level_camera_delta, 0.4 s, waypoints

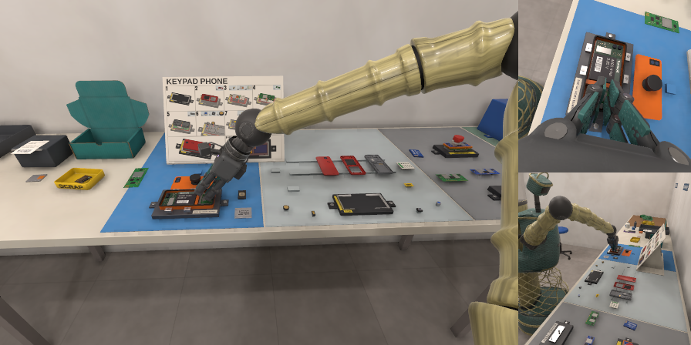R -146 420 538, -58 81 3, 4 0 100, 8. Base. Camera 468, 0 56 83, 100 0 0

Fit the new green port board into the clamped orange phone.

R500501500500501500516 B500500500
